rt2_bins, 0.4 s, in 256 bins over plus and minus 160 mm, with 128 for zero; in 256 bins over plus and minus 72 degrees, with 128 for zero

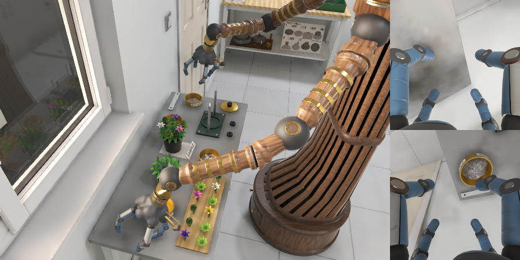R 686 -279 167, 27 -14 -95, 92 33 22, 115, tips 0 -67 179, 67 0 179, 0 67 179, -67 0 179. L 852 674 52, 45 20 -87, -26 96 9, 114, tips 0 67 179, 68 0 179, 0 -67 179, -67 0 179. Camera 617 1286 1098, 4 -75 -66, -100 -6 2

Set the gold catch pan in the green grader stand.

0 128 128 128 128 128 128 104 128 128 128 128 128 128 128 128 128 128 128 128 127 126 139 128 128 128 106 128 128 128 128 128 128 128 128 128 128 128 128
